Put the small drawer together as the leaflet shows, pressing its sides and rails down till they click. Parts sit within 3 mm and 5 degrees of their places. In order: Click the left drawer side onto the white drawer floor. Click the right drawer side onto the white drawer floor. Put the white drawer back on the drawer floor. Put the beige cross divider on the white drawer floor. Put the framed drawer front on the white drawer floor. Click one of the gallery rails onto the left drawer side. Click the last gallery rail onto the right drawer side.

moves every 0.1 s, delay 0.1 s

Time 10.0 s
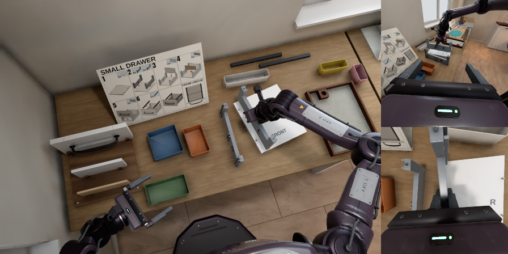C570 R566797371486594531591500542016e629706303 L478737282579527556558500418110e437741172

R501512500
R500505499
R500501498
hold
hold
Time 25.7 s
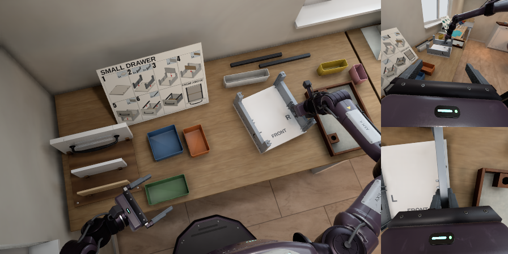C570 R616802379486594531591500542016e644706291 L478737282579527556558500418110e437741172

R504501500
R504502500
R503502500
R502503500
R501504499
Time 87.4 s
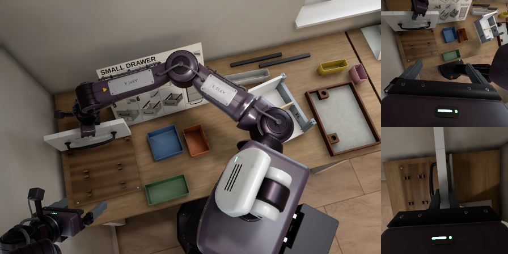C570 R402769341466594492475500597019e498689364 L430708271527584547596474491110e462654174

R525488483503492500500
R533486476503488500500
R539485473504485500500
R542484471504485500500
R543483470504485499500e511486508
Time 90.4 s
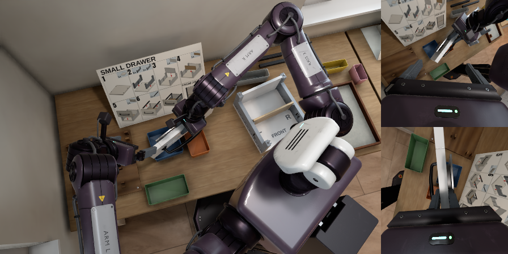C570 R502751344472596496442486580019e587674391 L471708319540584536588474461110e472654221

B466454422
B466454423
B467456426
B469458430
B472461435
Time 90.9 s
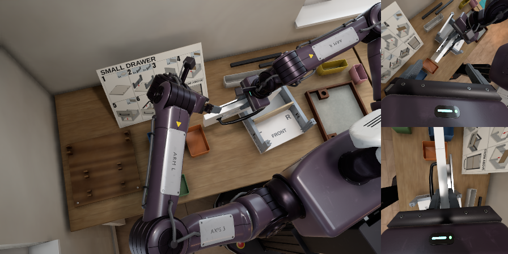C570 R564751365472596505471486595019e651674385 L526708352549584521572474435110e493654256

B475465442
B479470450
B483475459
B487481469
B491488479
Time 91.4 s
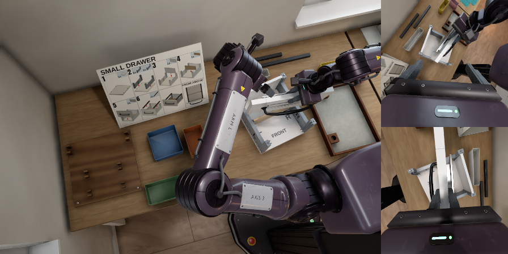C570 R600751368473596510488486598019e689674372 L561708362552584512559475423110e510653274

B496495490
hold
hold
hold
hold
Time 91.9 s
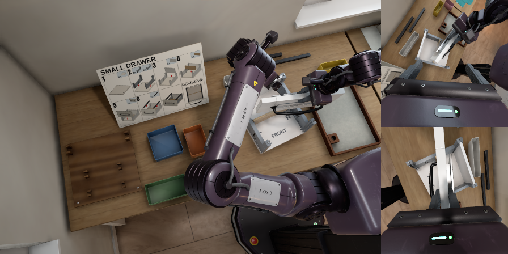C570 R602751368474596511490486599019e692674371 L562708363553584511558474422110e512653275

hold
hold
hold
hold
R501496495500498500500
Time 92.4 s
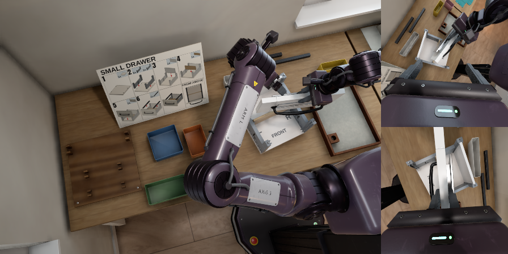C570 R602751368474596511490486598019e692674371 L563708363553584511558475422110e512654275

R503495489499496500500
R504493479497494501500
R505491471495491501500
R505490464494488502500
R504489460494486502500
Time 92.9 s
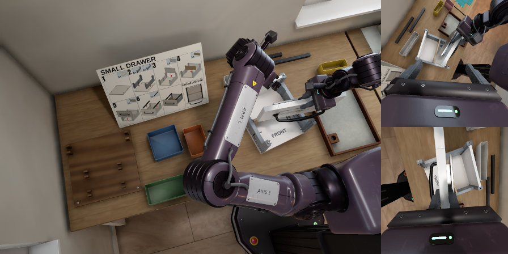C570 R603749356471596499475493597019e695674370 L563708363553584511558474422110e512654275

R504490462495487502500
R504492467495489502500
R504500476496492502500
R503507485498495502500
R502509493499497501500
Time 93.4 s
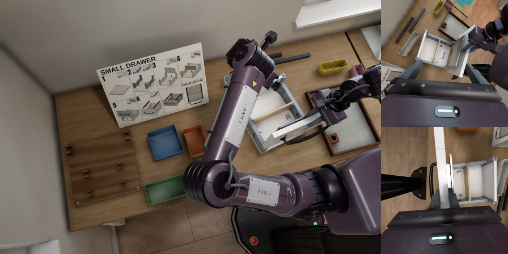C570 R604748341470594487459500591019e697677371 L562708362553584511558474422110e512654275

R502508497 L502499499
R502504499
hold
R501497499
hold
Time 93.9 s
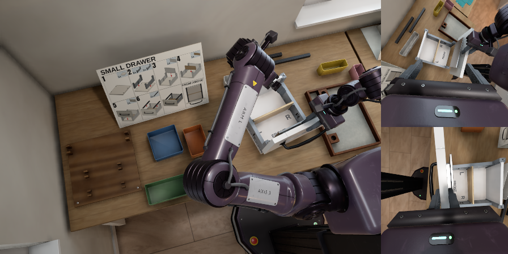C570 R605751340470594485457500590019e696679371 L563708363553584511558474422110e512654275

hold
hold
hold
hold
R502498500
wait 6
R502499499
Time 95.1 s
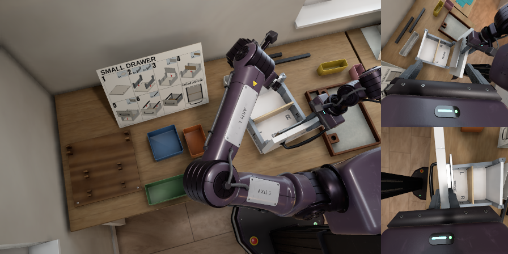C570 R605752340470594485457500590019e696679371 L563708363553584511558474422110e512654275

R502501498
R502502498
R502503499
R502503500499500501500
R502503500
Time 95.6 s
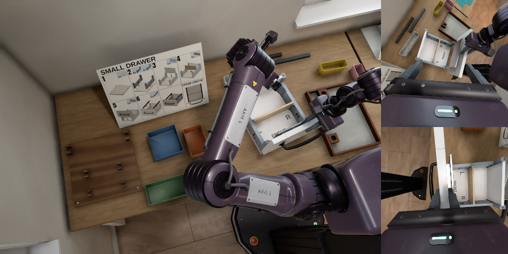C570 R605754340469594485457500590019e697681372 L563708363553584511558474422110e512654275

R502503500
R501502500
R501502499e498498499
R501503499
R502503499
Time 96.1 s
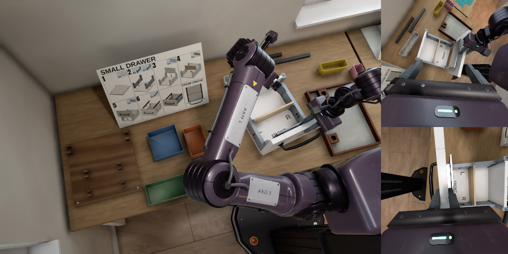C570 R605758341469594485457500590019e696682372 L563708363553584511558474422110e512653275

R502501499
R501497499
hold
hold
hold
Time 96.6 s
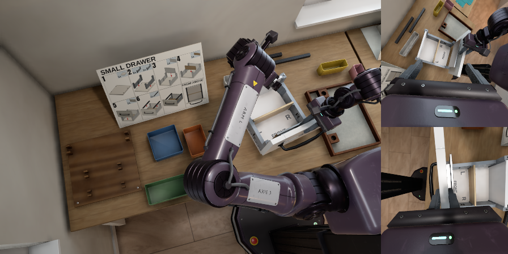C570 R605758341469594485457501590019e696682372 L562708363553584511558474422110e512653275

R502497499
hold
R502495499
R502492499
R501489499
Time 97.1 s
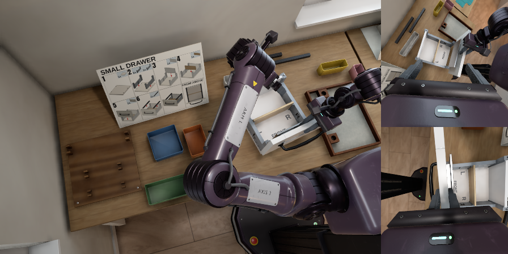C570 R605756341469594485457501590019e697681372 L563708363553584511558474422110e512653275

R501486499
R502486499
R502490499
R501493500
R501494500
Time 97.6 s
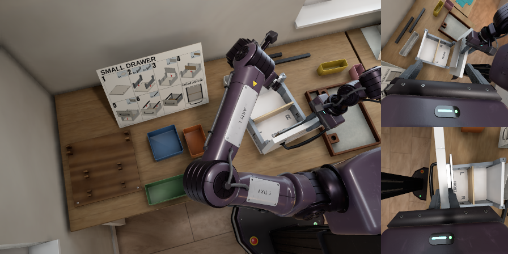C570 R605752341469594485457501590019e697679371 L563708363553584511558474422110e512653275

hold
R502496499
hold
hold
hold
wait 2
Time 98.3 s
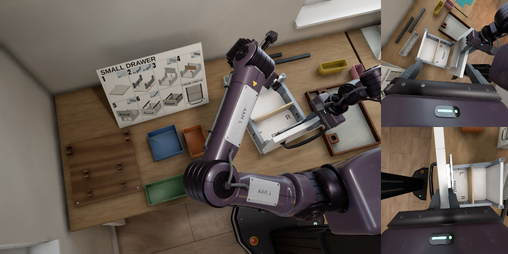C570 R605751341469594485457501590019e697679371 L563708363553584511558474422110e512653275

hold
R502499499
R502501498501500500500
R502502498
R502503499
R502503499
R502503499
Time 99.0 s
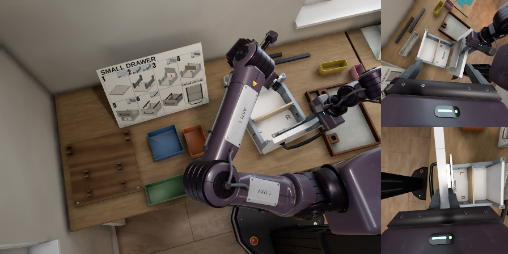C570 R605754340469594485457500590019e697680371 L563708363553584511558474422110e512653275

R501502499
R501502500
R501502500
R501503499
R501503499
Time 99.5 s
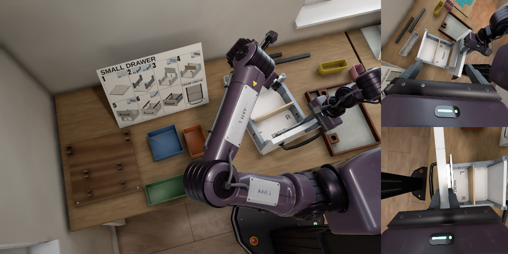C570 R605756341469594485457500590019e696681372 L563708363553584511558474422110e512653275

R502502499
R502501499
R502500499
R502499499
hold
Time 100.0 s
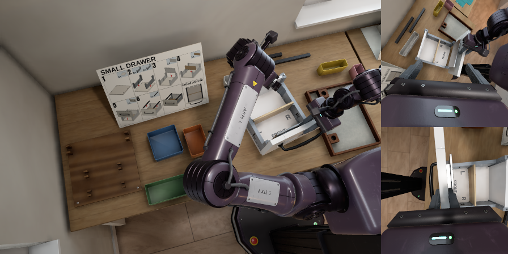C570 R605759341469594485457500590019e696682372 L563708363553584511558474422110e512653275

hold
hold
hold
R501503499
R501509499
R502516500500501500500
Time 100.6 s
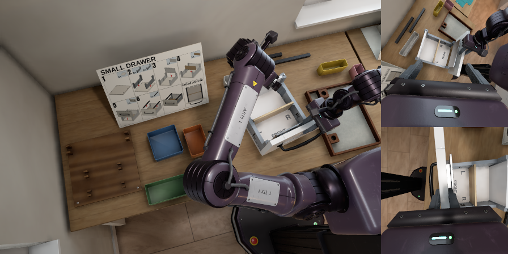C570 R605762341469594486457500590019e696684372 L563708363553584511558474422110e512653275

R502522500
R502525499
R502524499
R501524499
R502523499e495511501 Le501499503
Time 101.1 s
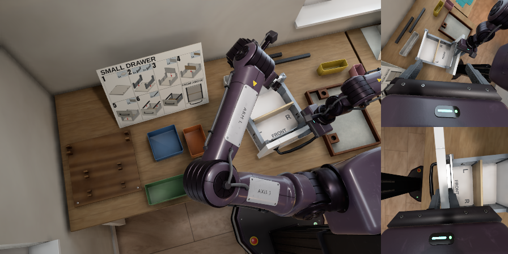C570 R605776341469594486458500591019e694693373 L563708363553584511558474422110e512653275

R502518499e496508501
R502512499e497506501
R502507499
R502505499
hold
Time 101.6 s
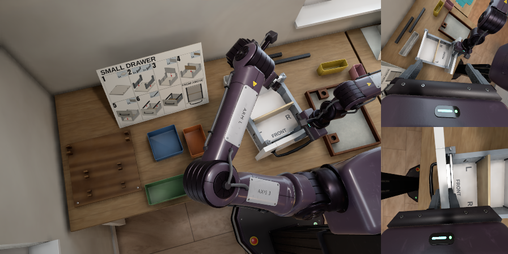C570 R605784341469594486458500591019e693696374 L563708363553584511558474422110e512654275

hold
hold
R501501499500500500518
hold
hold
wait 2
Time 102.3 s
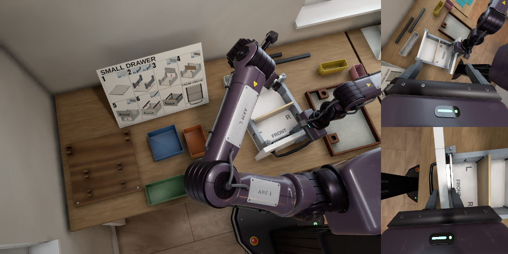C570 R605785341469594486458500591037e693697374 L563708363553584511558474422110e512654275

hold
R502496499
R501491499
R501485499
R501477499
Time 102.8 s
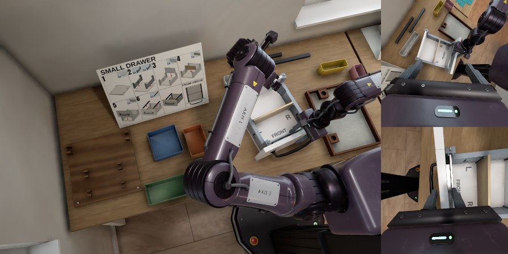C570 R605782341469594486458500591037e693695374 L563708363553584511558474422110e512654275

R501476499
R501482499
R501489499
hold
R501499500
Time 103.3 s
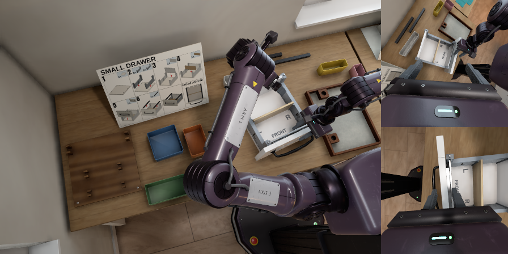C570 R605773340469594486458500591037e694690373 L563708362553584511558474422110e512654275

hold
hold
R502498501500502499491
R504496504499504499500
R508497510499509498500
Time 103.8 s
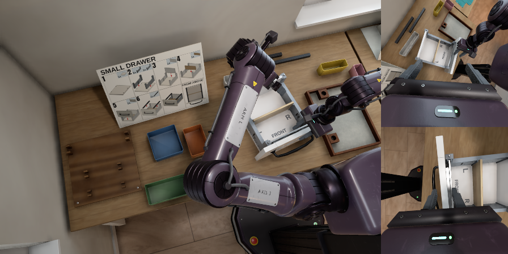C570 R605773341470594486460500591037e695690373 L563708363553584511558474422110e512654275

R514499516498516496500
R518500522497522495500
R521500527496526495500
R522500529496528495500
R523500529496529495500
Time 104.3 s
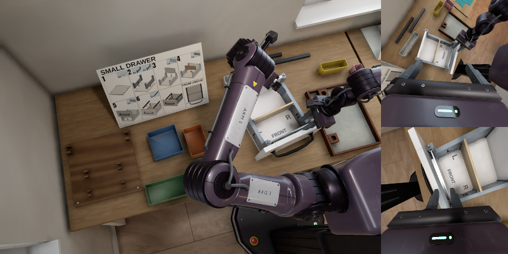C570 R613772353473596492497508600028e704690371 L563708363553584511558474422110e512654275

R522500530497529496500
R522500530497529496500e516497495
R522500529497529496500
R523500529498529497500
R523500528499530497500
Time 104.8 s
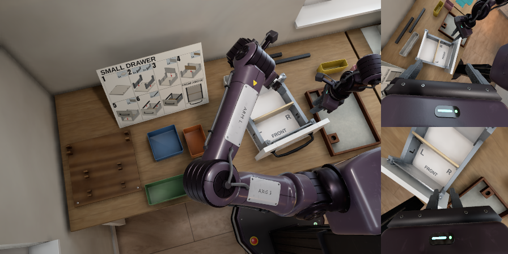C570 R625773370478598499551512585028e714690368 L563708363553584511558474422110e511653275

R522499528499530498500
R523499528499529499500
R523499527499529499500
R523499526499529499500
R523500525499529500500
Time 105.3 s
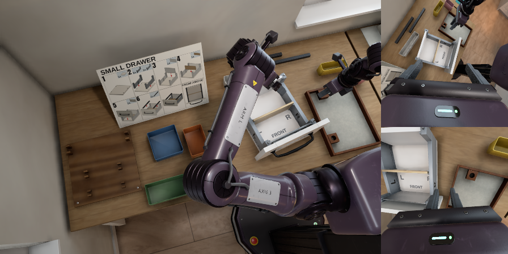C570 R638773386483598508590512543028e721691364 L563708363553584511558474422110e511653275

R524500525500529500500
R524499524500529500500
R524499523501530501500e507498495
R524499523501530502500
R524498523501529503500
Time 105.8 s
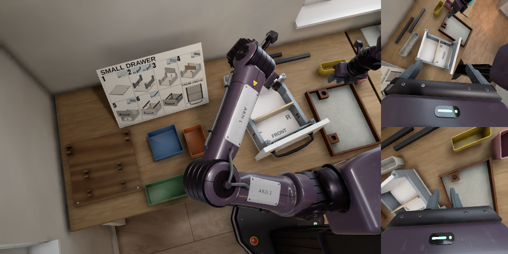C570 R651773400488598516598514487028e726691361 L563708363553584511558474422110e512654275

R525499522501529503500
R525500521502529503500
R525499521502529503500
R525499521502529504500
R525499520503529505500
